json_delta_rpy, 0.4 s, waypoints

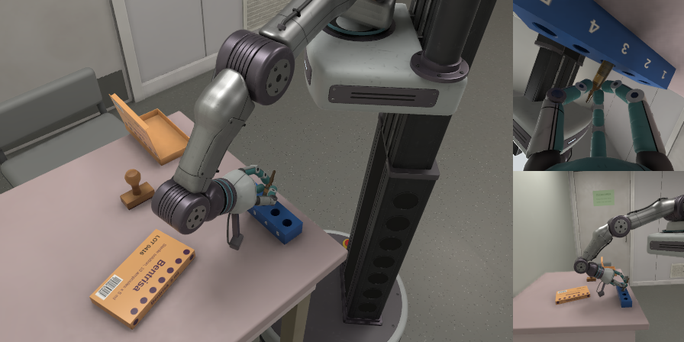R 212 215 952, -50 -71 -50, 79 -61 7, 10, tips 0 -16 123, 10 6 122, -6 3 124. Camera 184 796 1563, 5 -71 -70, -100 -8 0

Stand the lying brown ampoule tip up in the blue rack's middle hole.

{"arm": {"position": {"x": 3.6, "y": 5.0, "z": 0.4}, "rotation": {"roll": 0.5, "pitch": -0.4, "yaw": 0.0}, "grip": 0.00, "thumb": {"thumb_x": 0.0, "thumb_y": 3.9, "thumb_z": -1.7}, "index": {"index_x": 0.7, "index_y": -1.2, "index_z": -0.4}, "middle": {"middle_x": 2.1, "middle_y": -2.1, "middle_z": -1.2}}}
